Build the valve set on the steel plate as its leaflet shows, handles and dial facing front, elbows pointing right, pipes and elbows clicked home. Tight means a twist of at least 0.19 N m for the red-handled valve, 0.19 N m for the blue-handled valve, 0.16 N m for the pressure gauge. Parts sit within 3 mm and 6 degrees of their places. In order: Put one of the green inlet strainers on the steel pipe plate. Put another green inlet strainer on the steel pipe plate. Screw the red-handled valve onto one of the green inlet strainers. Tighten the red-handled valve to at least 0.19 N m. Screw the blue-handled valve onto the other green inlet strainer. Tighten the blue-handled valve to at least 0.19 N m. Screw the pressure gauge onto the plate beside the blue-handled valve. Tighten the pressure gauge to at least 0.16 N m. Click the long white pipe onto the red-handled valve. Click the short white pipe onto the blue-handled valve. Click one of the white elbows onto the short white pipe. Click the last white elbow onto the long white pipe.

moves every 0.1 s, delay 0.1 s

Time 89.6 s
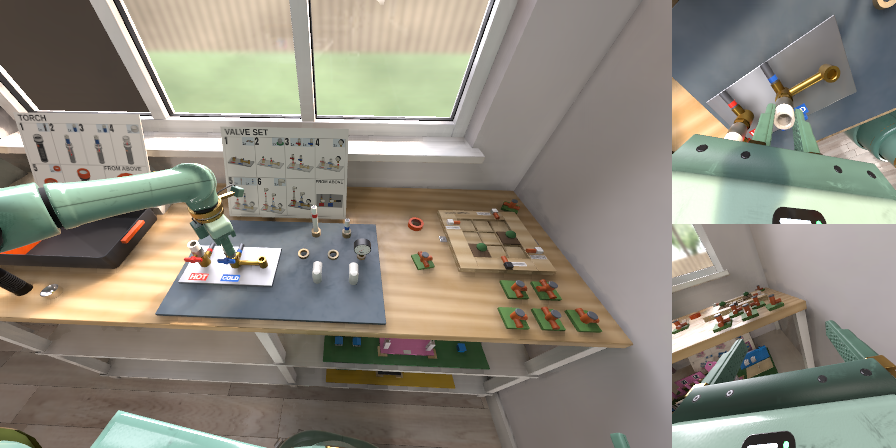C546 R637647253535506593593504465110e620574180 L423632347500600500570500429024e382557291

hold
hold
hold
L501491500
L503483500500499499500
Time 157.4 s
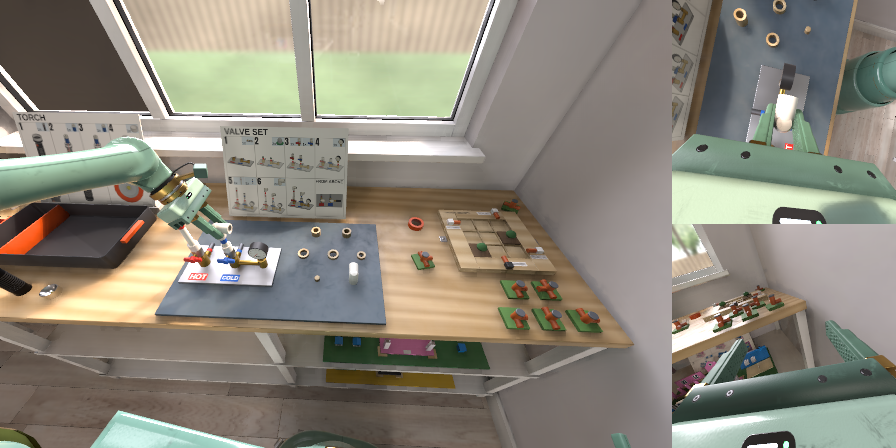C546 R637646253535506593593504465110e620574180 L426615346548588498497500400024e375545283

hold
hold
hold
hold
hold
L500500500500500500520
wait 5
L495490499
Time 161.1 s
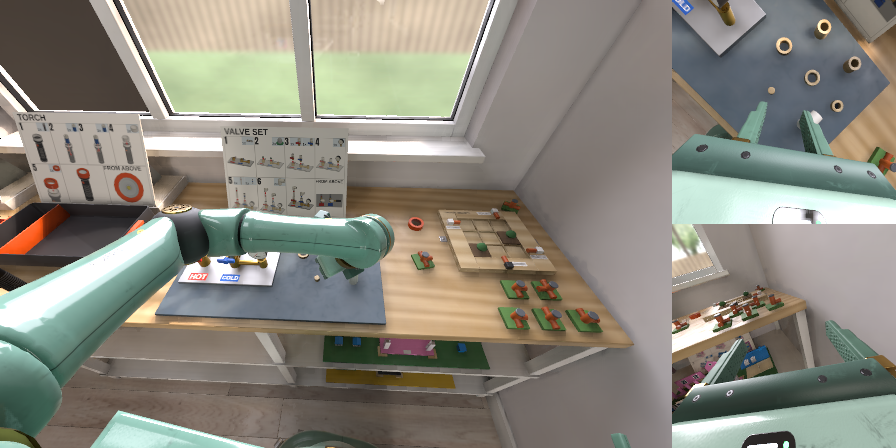C546 R637646253535506593593504465110e620574180 L498629332481588543592501538047e436582307

L524520503501532499500
L513518505501518499500
L505511504
L500504501500502499500
L499501500
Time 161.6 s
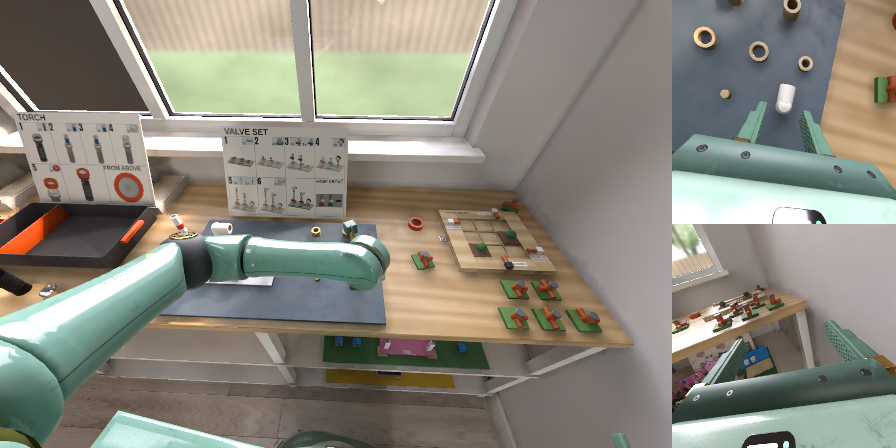C546 R637646253535506593593504465110e620574180 L508637334500588548600501497047e435586305

hold
hold
hold
L499506503
L500513507
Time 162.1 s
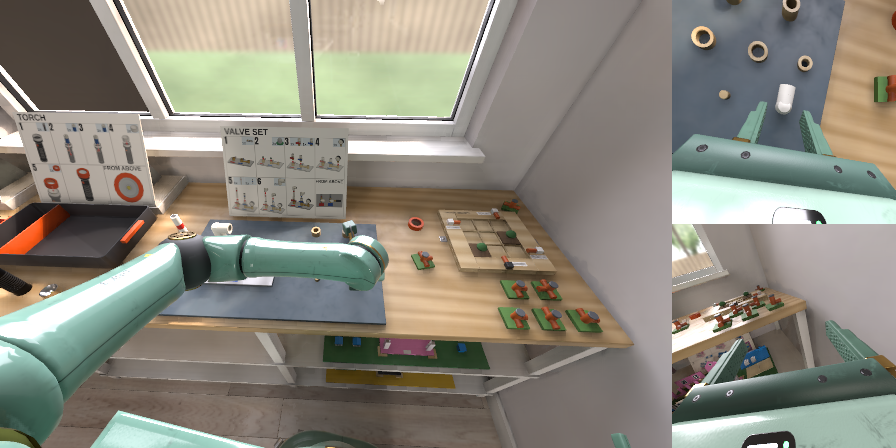C546 R637646253535506593593504465110e620574180 L508639334501588548600501497047e435586305

L500516508
L500516508
L500513507
L500510506
L500506503
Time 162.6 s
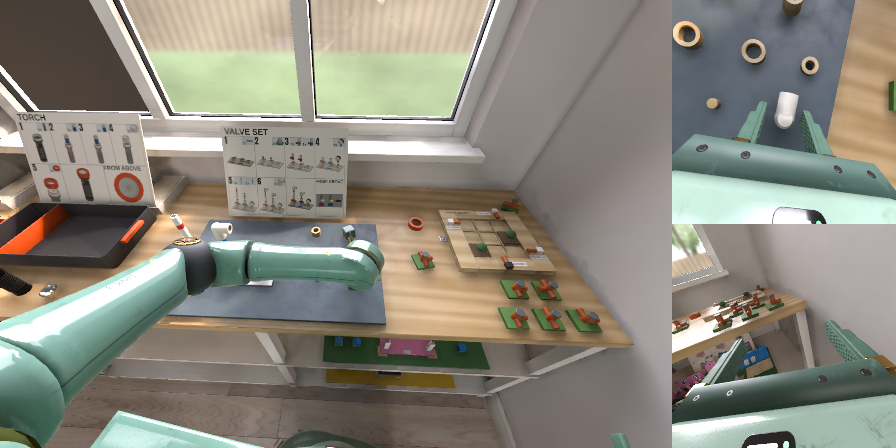C546 R637646253535506593593504465110e620574180 L508647338501588547600501497047e436588303

hold
hold
L500499499500499500467
hold
hold
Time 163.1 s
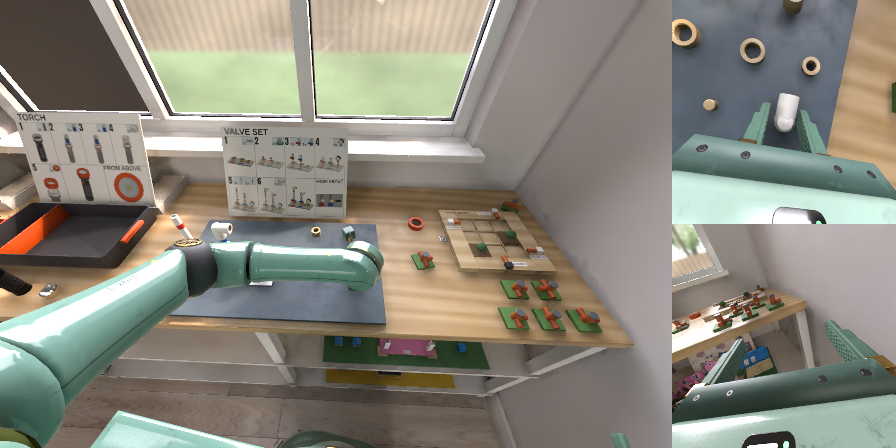C546 R637646253535506593593504465110e620574180 L508647338500588548600501498024e437589303

hold
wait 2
L500491500
L499481500500499500500
L494470501500494500500
L487463502500486500500
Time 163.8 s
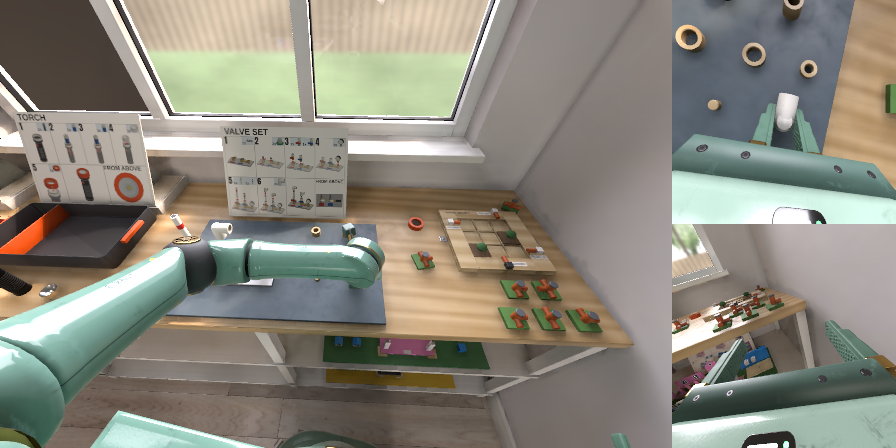C546 R637646253535506593593504465110e620574180 L508643338500588548600501498024e436587304

L474461502499472500500e499481510
L463463503499460501500e499476512
L458470503499454501500e499470514
L456476502499450501500e497461516
L455481501499449502500
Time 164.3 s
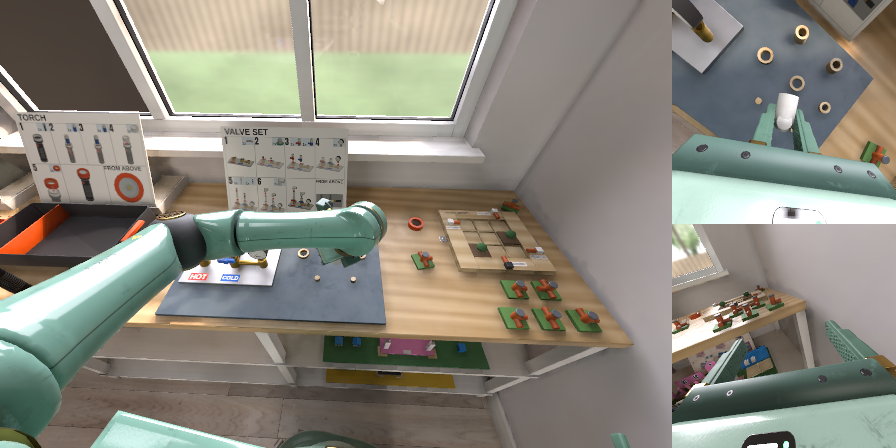C546 R637646253535506593593504465110e620574180 L493624339476588540585499552024e434576310

L455483500499449502500
L457483499499449501500
L458483499500448500500
L459483499500448500500e480470501
L460484499499449500500e477475498
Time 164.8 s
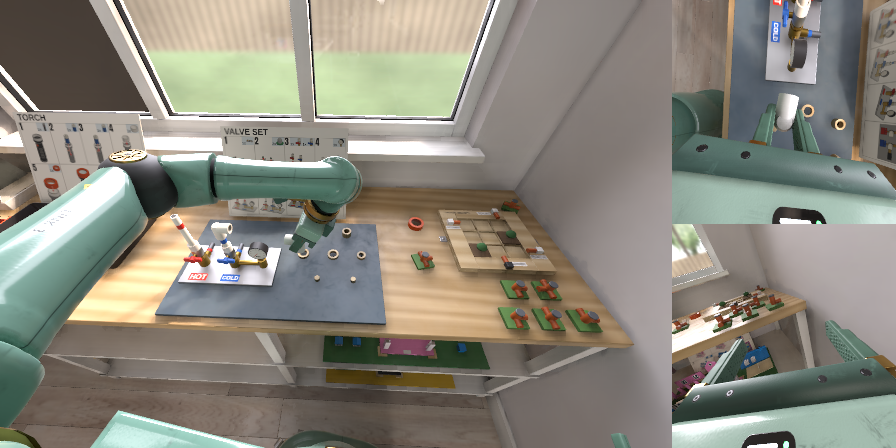C546 R637646253535506593593504465110e620574180 L467614339453588499497500600024e425551315

L461484500499449501500e474477495
L462483500499449501500
L463483501500448500500
L464484502500449500500
L465485502499451500500
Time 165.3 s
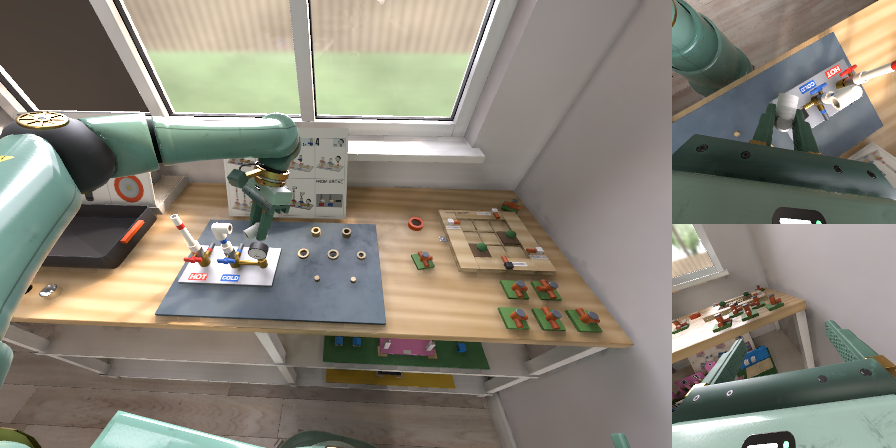C546 R637646253535506593593504465110e620574180 L446606339475588461416500554024e409540310

L466484503500450500500
L466484505500450500500
L466484506500451500500e462502477
L466484507500451500500e460509472
L464485507499450500500
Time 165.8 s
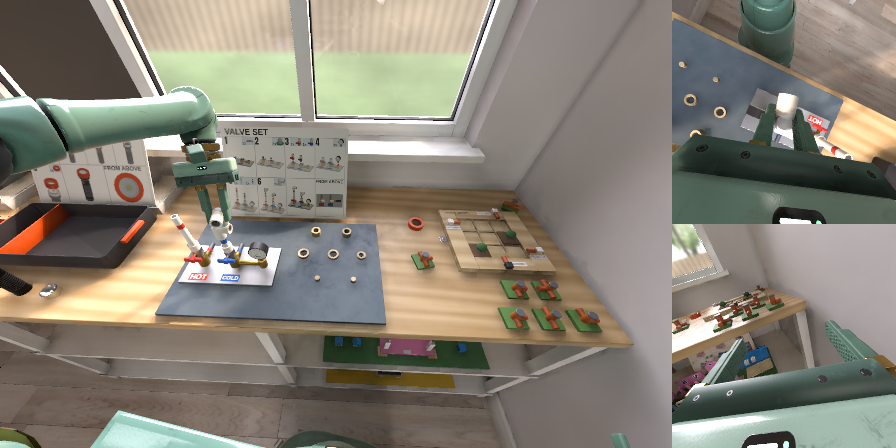C546 R637646253535506593593504465110e620574180 L428597341518588457407500463024e388539297

L464486508499451500500
L464487509500451501500
L466492510500453501500
L467497509500457500500
L476505506500470500500
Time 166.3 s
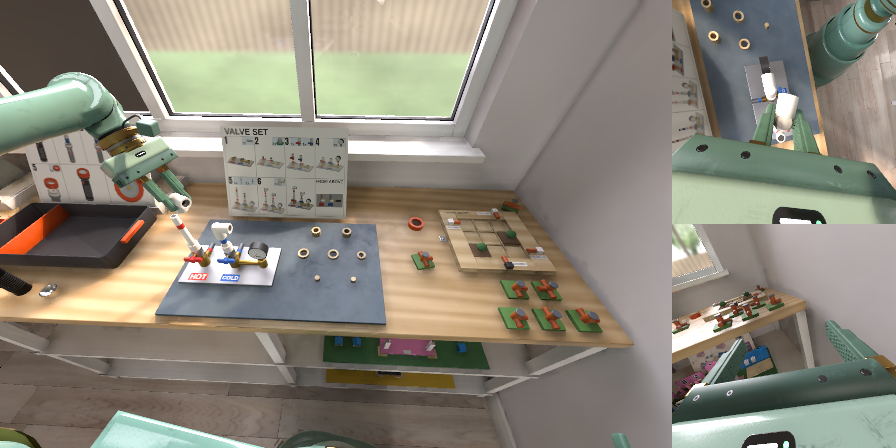C546 R637646253535506593593504465110e620574180 L409591346545588487474499403024e372540280

L486510504501482500500
L494508502501492501500
hold
hold
hold
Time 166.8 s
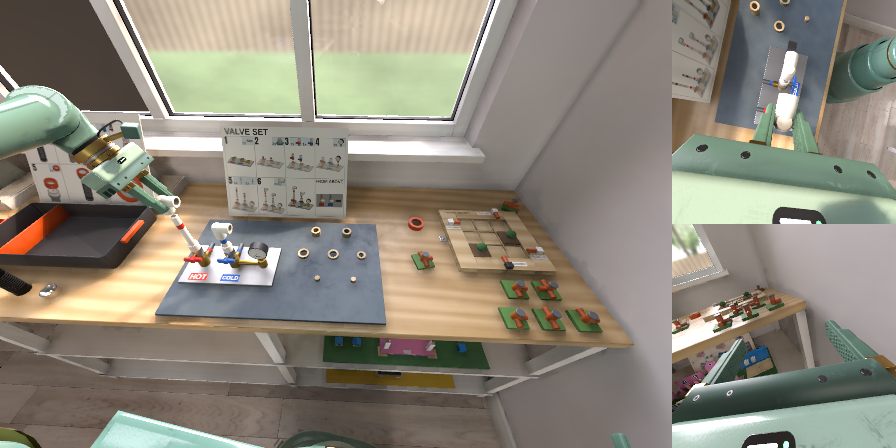C546 R637646253535506593593504465110e620574180 L403594347547588499498500400024e370541275

L501501500
L501503500
L501505500
L501505500
L500505500500501500500
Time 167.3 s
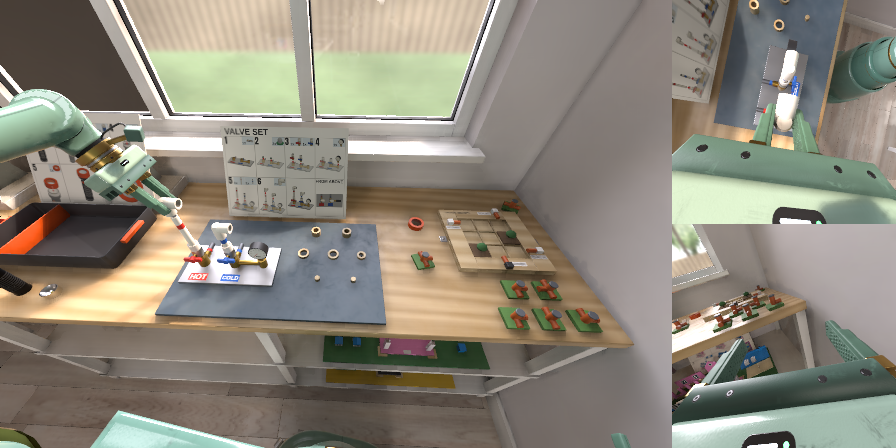C546 R637646253535506593593504465110e620574180 L403596347547588499498500400024e370541276

L500505500
L500505500
L500505499
L500505499
L500506500
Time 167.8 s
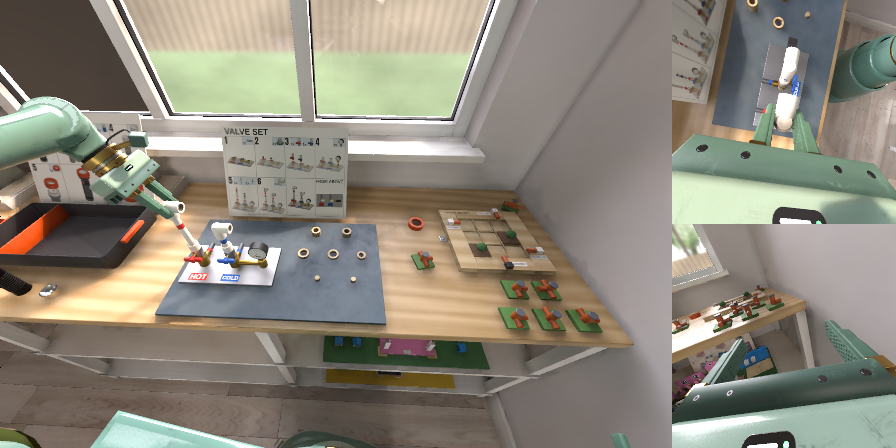C546 R637646253535506593593504465110e620574180 L403599347547588499497500400024e370542276

L500505500
L500505500
L500504500
hold
hold
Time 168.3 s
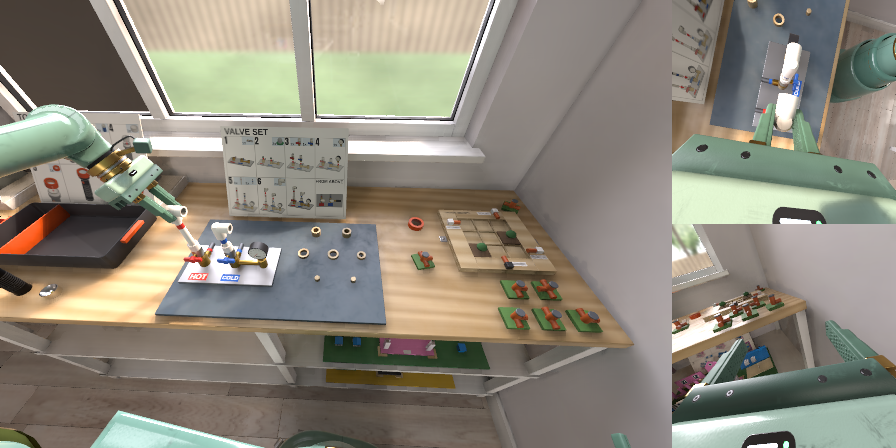C546 R637646253535506593593504465110e620574180 L403602347547588498497500400024e371543277

hold
L500502499
L500506499
L500507500
L499509500499500500500
L499511500
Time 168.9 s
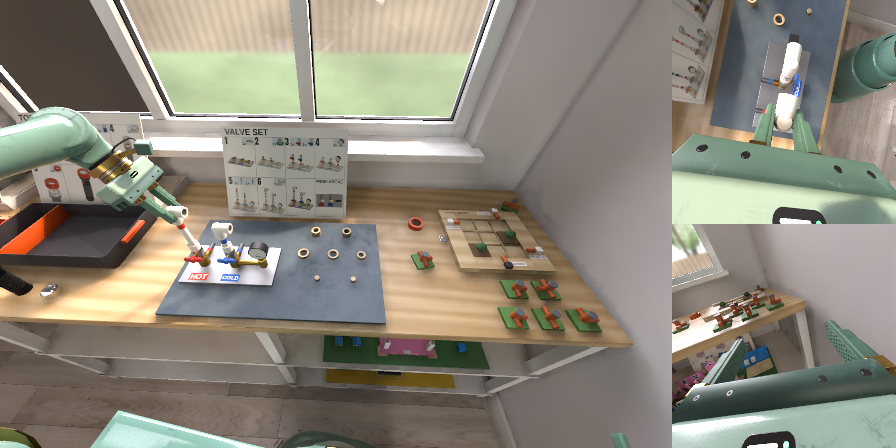C546 R637647253535506593593504465110e620574181 L403602348547588499497500400024e370543278

L499512500
hold
hold
L499508500
L499505499
L500501500
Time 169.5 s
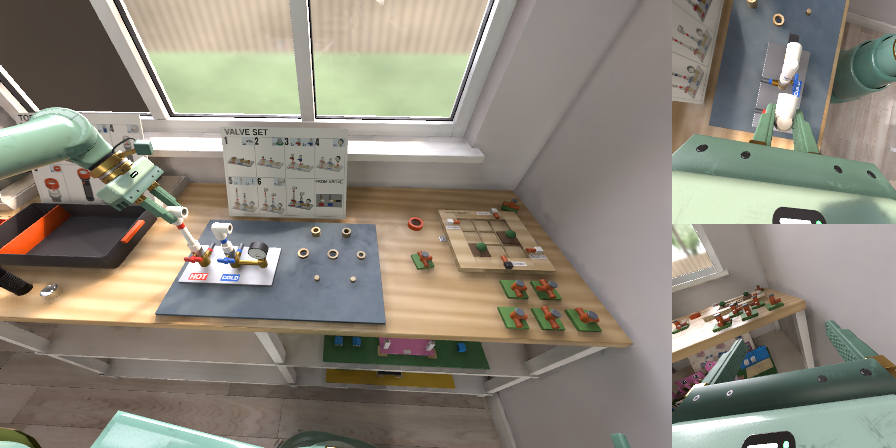C546 R637646253535506593593504465110e620574181 L403602347547588498497500400024e370543277

L500499500
L500498500
hold
hold
L500499500
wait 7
L500500500500500500520
hold
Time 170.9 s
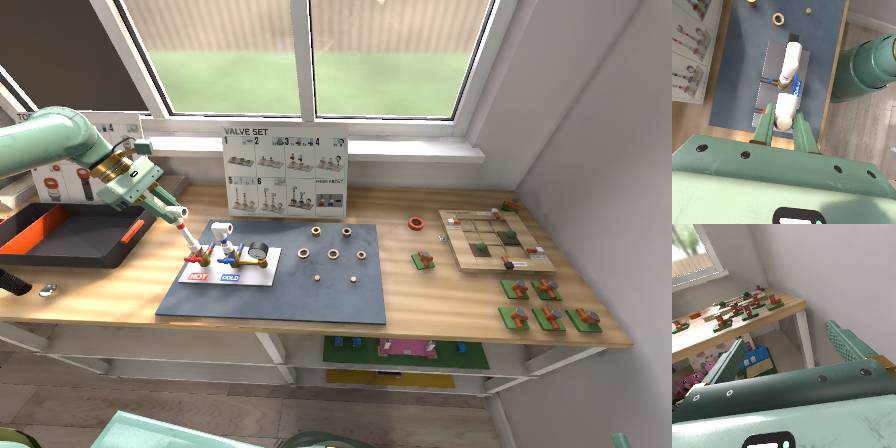C546 R637646253535506593593504465110e620574180 L404602347547588498497499400024e371543277

hold
hold
hold
hold
L496492499
L492484499
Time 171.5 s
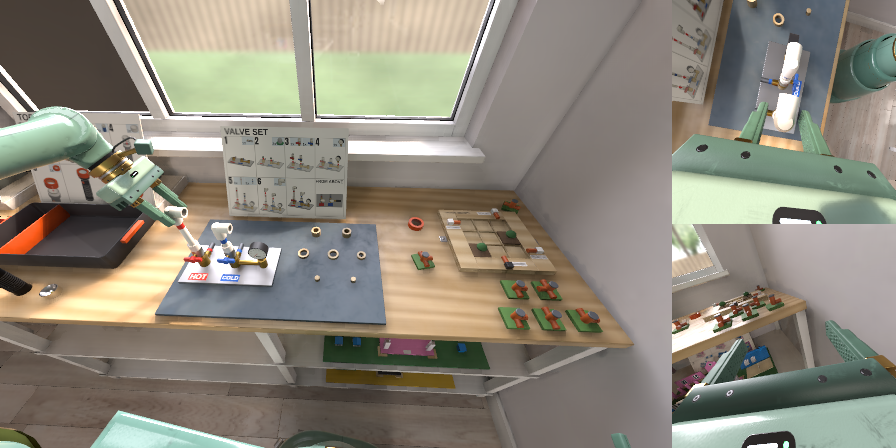C546 R637646253535506593593504465110e620574180 L403602347547588498497499400044e371543277

L490475497500497500500
L490470494500493500500
L495471489500490500500
L500475486500487500500
L504480485500485500500
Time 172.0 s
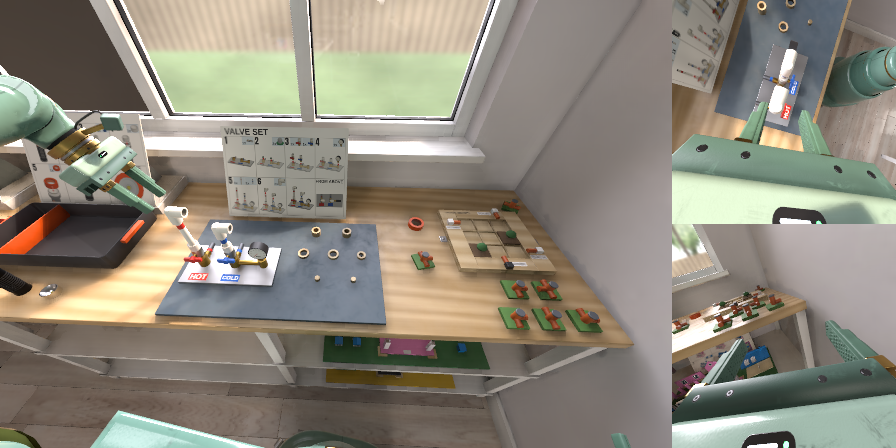C546 R637646253535506593593504465110e620574180 L400588344547588504509500400044e368542271

L505484485500485500500
L505487487500488500500
L504491490499491500500
L502495495
L501498498500499499500
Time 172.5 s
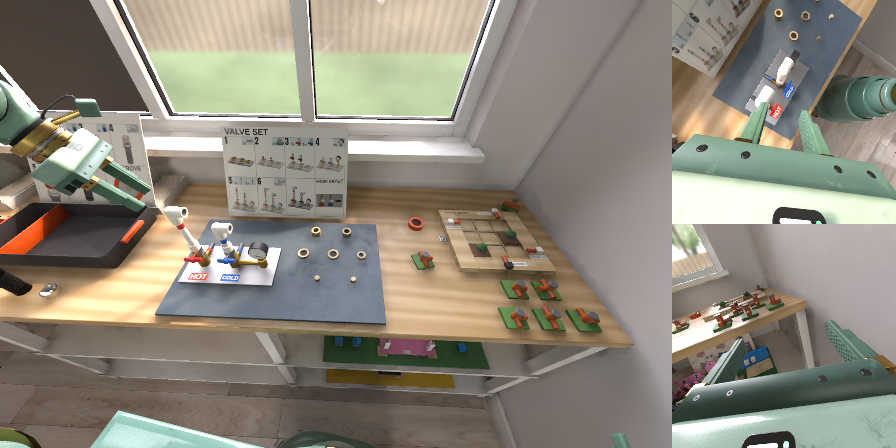C546 R637646253535506593593504465110e620574180 L402581337544588515532500405044e363544259

hold
L500500500
hold
hold
hold
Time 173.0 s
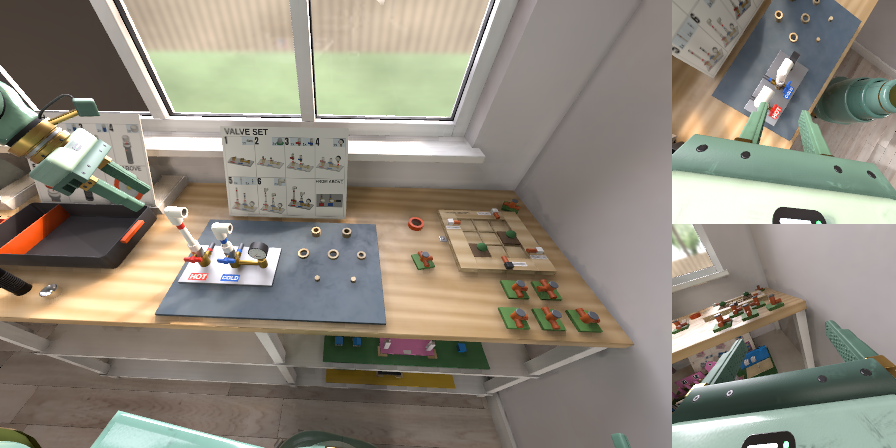C546 R637646253535506593593504465110e620574180 L402581337545588515532500405044e363544259

hold
hold
hold
hold
hold
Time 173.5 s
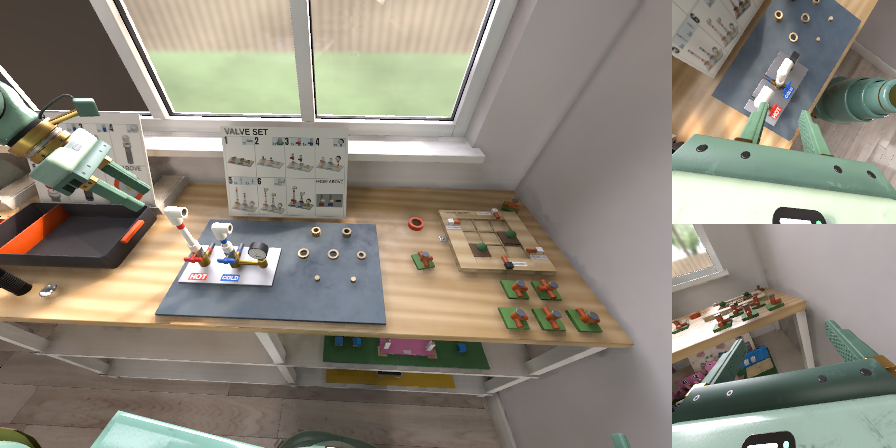C546 R637646253535506593593504465110e620574180 L402581337545588515532500405044e363544259

done
